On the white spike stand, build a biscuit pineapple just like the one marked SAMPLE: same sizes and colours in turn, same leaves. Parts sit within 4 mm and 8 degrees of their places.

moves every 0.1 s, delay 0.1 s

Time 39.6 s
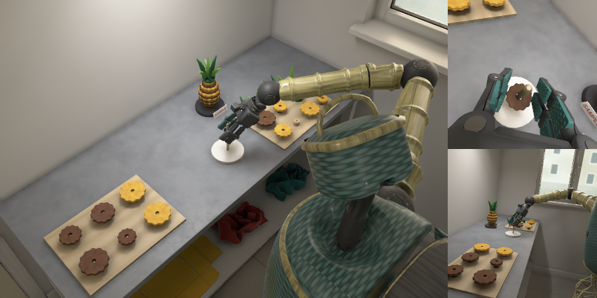C547 R500778526436576493491501600047e654710521

R500528500
R500523499
R500516499e498507502
R500512499
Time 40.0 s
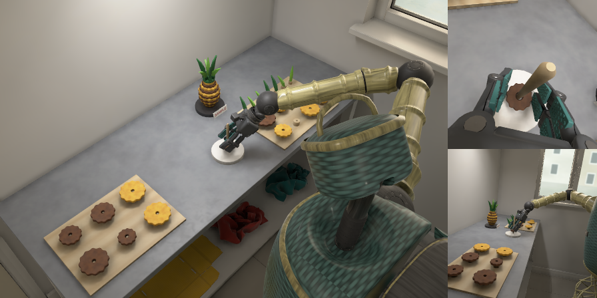C547 R500790526436576493491501600047e652712523

R500506500
hold
hold
R500499500500500500529
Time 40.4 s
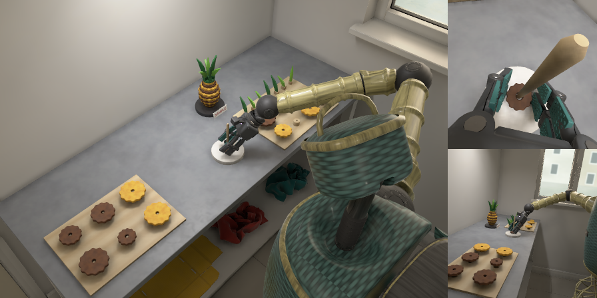C547 R500793526436576493491501600047e651714523

hold
hold
hold
hold
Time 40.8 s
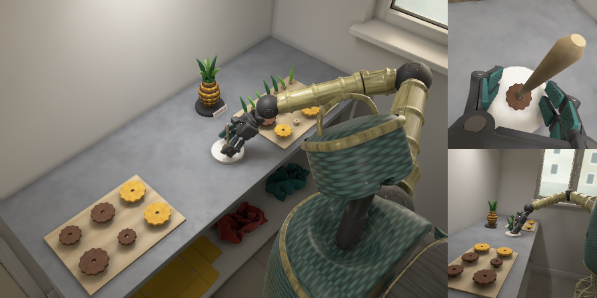C547 R500793526436576493491501600076e651714523

R499494499
R499485499
R500472499
R500462500500499500500
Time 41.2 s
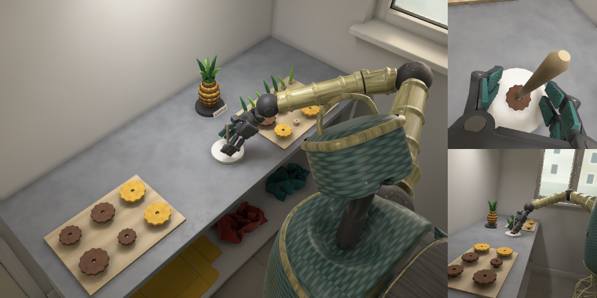C547 R499790526436576493491501600076e652713523

R500454500e508491495
R501451501e507491495
R508452507500499500500e512494493
R516457516
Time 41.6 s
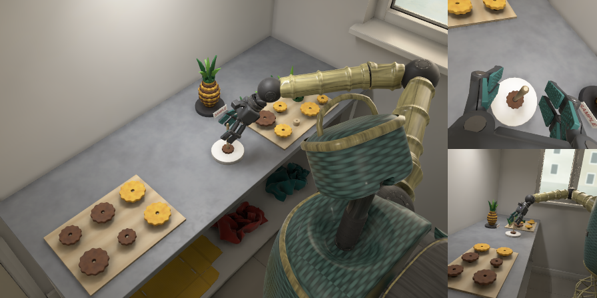C547 R500771526436576493490501599076e655709520

R526475525500499500500
R532491532500498500500
R535505536
R536510536
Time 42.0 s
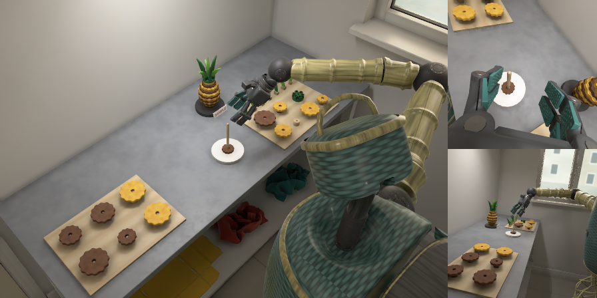C547 R511759536436576492488501599076e665711516

R536512535501499500500
R536512534
R536512535
R536511535500499499500
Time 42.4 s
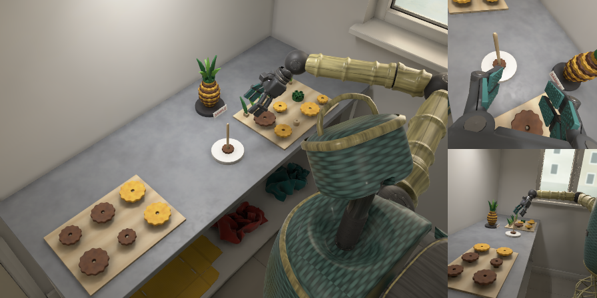C547 R526764552436576491486500599076e674717511

R535511534
R535512535
R534514534
R533515532501499500500
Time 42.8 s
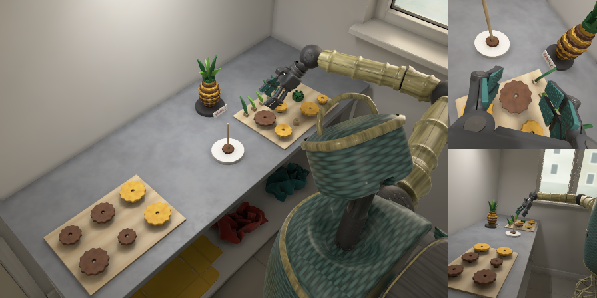C547 R542769567436576490485501599076e679721507

R529516529
R525518525
R518517518
R512513511500500499500
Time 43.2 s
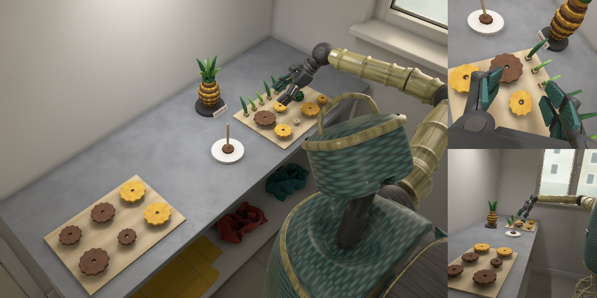C547 R556777581436576489484500599076e681723506

R505506505
hold
hold
hold
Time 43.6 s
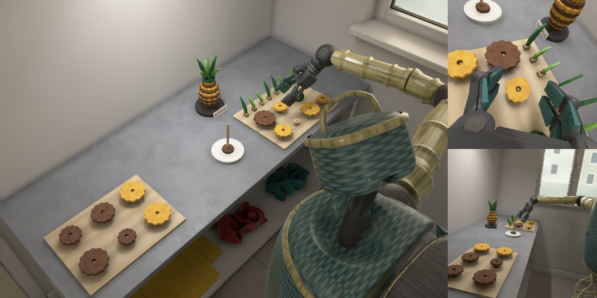C547 R560781584436576489484501599076e681724506

hold
hold
R497499497
R497499497e502504499
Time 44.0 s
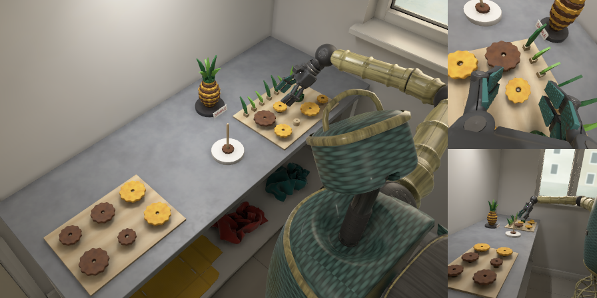C547 R559780584437576489484501599076e681723506

Re502506499
hold
hold
R500502499
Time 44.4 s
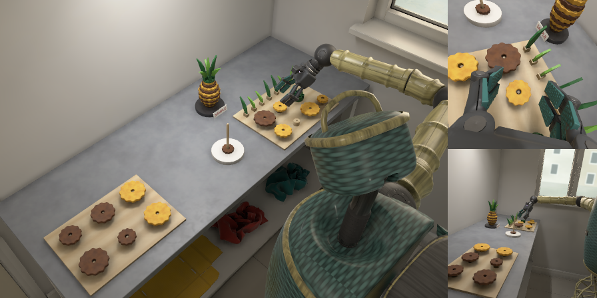C547 R558780583437577489484500599076e681725506

R497507499
R494513499500501500500
R492519499
R492522498
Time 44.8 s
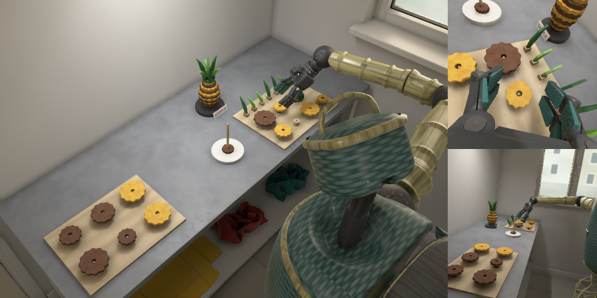C547 R557782583437577490484500599076e680725507

R493519499
R497514499
R499507499
hold
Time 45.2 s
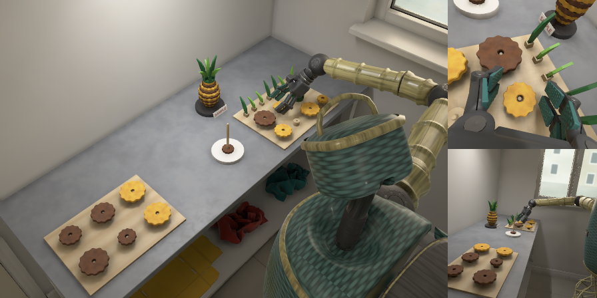C547 R554791582437577490485501599076e678725509

hold
R499499499
hold
R499499499
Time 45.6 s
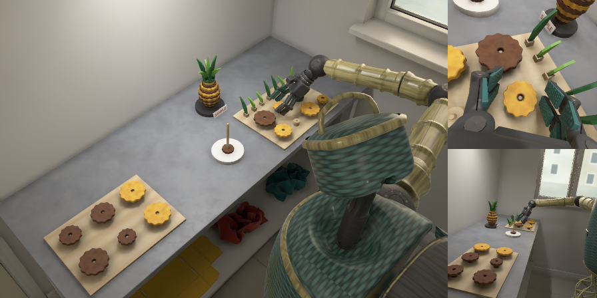C547 R554791583436577490485501599076e678725509

R500499500
hold
hold
hold
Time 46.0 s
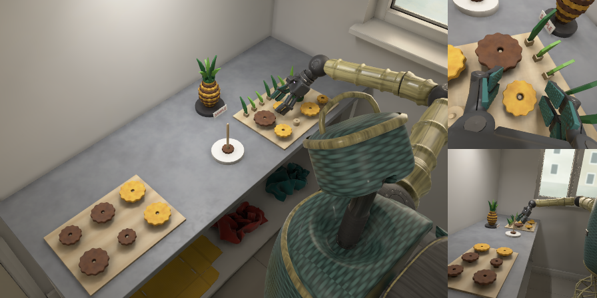C547 R554791583436577490485500599076e678725509

R499499499500500500481
hold
hold
hold
R500496500
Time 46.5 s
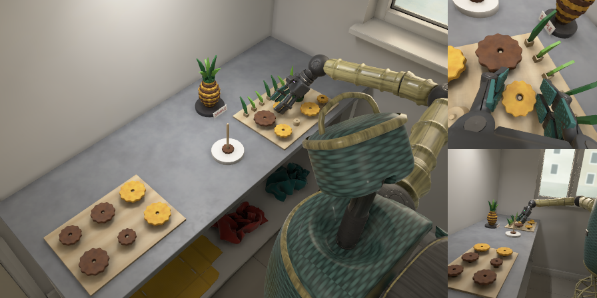C547 R554791583436577490485501599059e678725509

R501488500
R497479496500501500500
R491471489500503500500
R481470481500504500500
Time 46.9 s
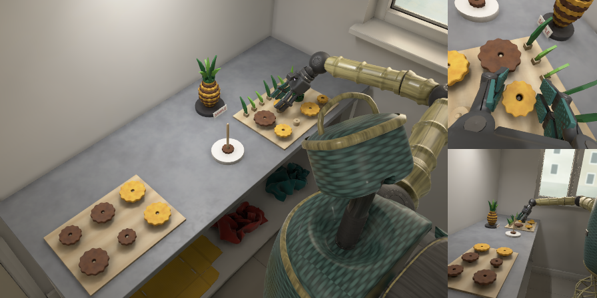C547 R554786582436576490485501599059e679724508

R472475472500505500500
R466479466500505500500
R465480463500505500500
R465480464500505500500
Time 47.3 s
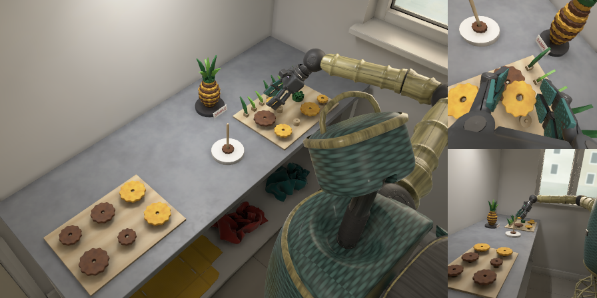C547 R543776572436576495493500600059e679722507

R465481464500505500500
R466482465500505500500
R466481465500505500500
R467481466499505500500e485489509
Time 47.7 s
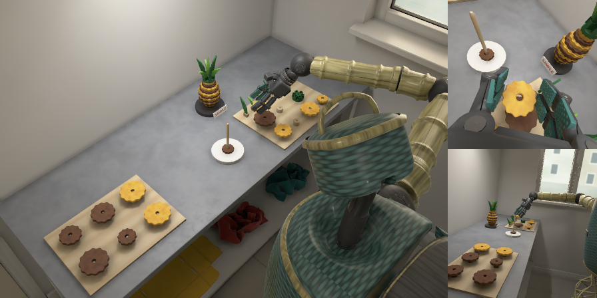C547 R528767556436577501501500600059e676718510

R468482467499504501500
R467483466499504501500
R466480465500505500500
R467482466500505500500
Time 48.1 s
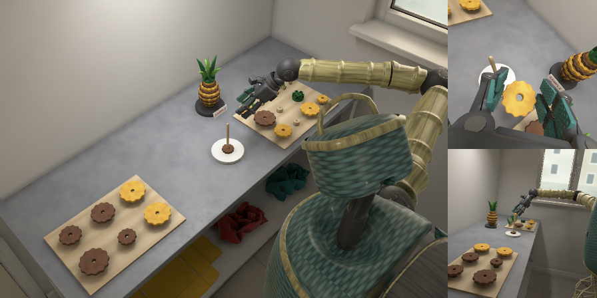C547 R514759542436576505508501600059e668712514

R470484469500504500500e475482510
R476490475500503500500
R483495483500503500500
R490498489
